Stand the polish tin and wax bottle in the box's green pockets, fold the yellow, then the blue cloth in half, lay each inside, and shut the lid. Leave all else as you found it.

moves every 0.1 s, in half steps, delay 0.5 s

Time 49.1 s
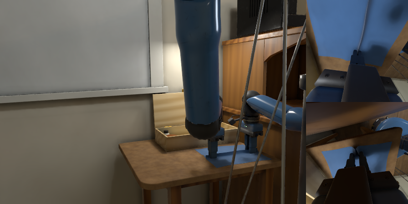C508 R602594507500600500527500404017e625543431 L557594494500600500527500404002e532538419

hold
hold
R500484500502502501500 L497482503502500501500
R499462502506502502500 L497460503506500502500
R499444504511500504500 L499444504511500504500
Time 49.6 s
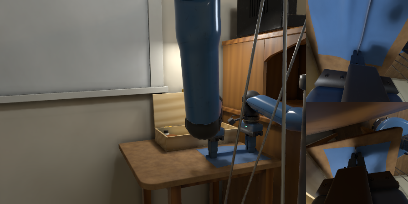C508 R602594507500600500527500404007e625543431 L557594494500600500527500404002e532538419

R498436506515500505500 L498436506515500505500
R499428510519500506500 L497428510519500506500
R497420516523500505500 L495422515523500507500
R494418519525500506500 L494420519525500508500
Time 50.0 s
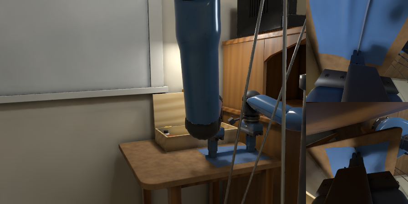C508 R602593507500600501527501404002e625543430 L557593495500600501527501404002e532539419

R494424519523500507500 L494424519525500508500
R495440515519500506500 L495438515519500506500
R497458510516500503500 L497458510513500504500
R498478506 L498478506508500502500
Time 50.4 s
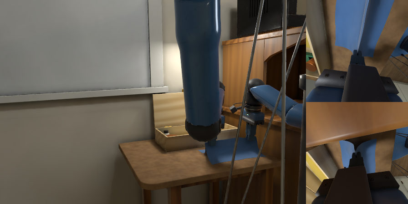C508 R601579509496599513526513404002e626543428 L557579496496599513527513405002e532539416

R499494502502500501500
hold
R502500501
hold
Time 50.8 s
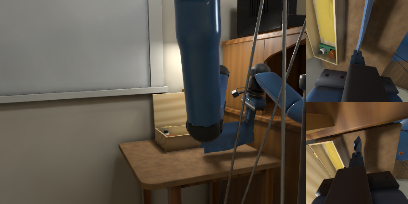C508 R600562512492595530525531408002e626543427 L556562500492595530526531408002e533539415

hold
hold
hold
L500502500
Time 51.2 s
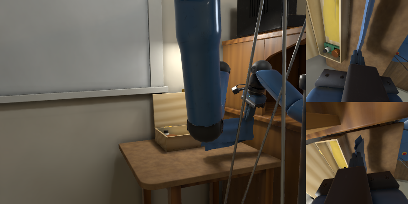C508 R600560513491594533525534409002e626543426 L555559501491594533525534409002e533539415

hold
hold
hold
hold
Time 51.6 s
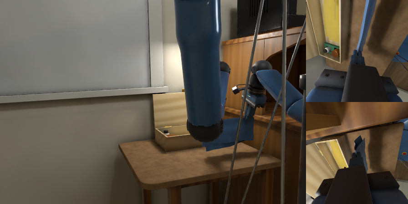C508 R600560513491594533525534409002e626543427 L556559501491594533525534409002e533539415

hold
hold
hold
hold
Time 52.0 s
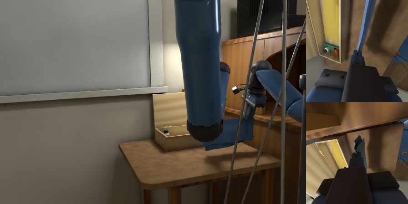C508 R600560513491594533525534409002e626543427 L556560501491594533525534409002e533539415

hold
hold
R499498504 L499496502
R492488518504500501500 L491488516504500501500
